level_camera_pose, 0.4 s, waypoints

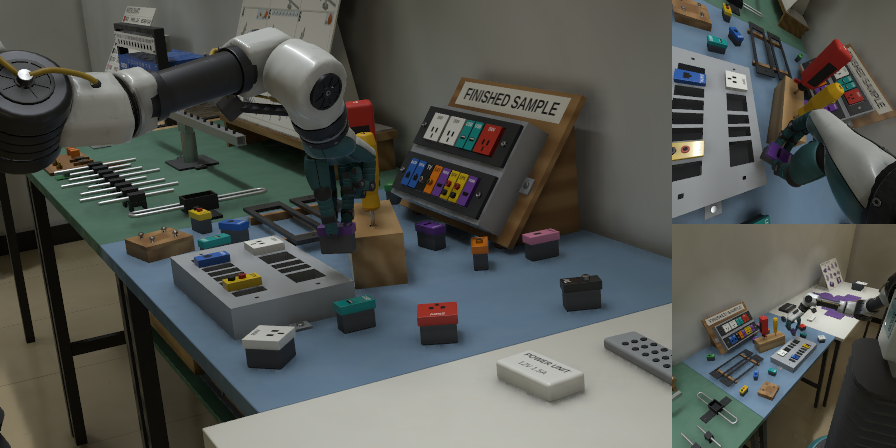R -37 350 1356, 1 100 0, 25 0 97, 17, tips 15 30 124, 24 62 125, 6 62 125, -9 41 58, -21 40 53. Base. Camera 455, -3 25 97, 99 10 0
R491587589501600500525500597017t500500500i500500500m500500500r500500500l500500500 B500500500

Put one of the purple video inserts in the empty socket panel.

R460589596500600500470500595002t502516496i498490497m500492497r499501499
